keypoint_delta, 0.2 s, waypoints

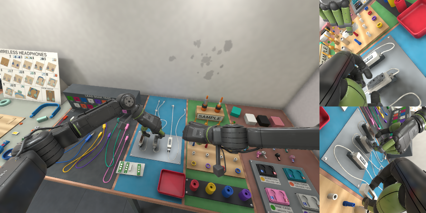R 137 496 342, 16 86 48, -95 -1 32, 6, tips 16 31 125, 16 59 125, 7 45 62, -10 43 56, -22 42 50. L -31 538 380, 3 100 0, -98 3 20, 14, tips 17 -26 106, 17 -68 108, 6 -43 72, -10 -40 64, -22 -41 57. Base. Camera 585, 0 67 74, 100 0 0

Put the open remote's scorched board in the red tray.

R500500500493500502505500498t500509497i501491497m500500501r500500500l501499501 L465503507495499501504499499t500500500i500499500m500500502r500500501l500500501 B500500500
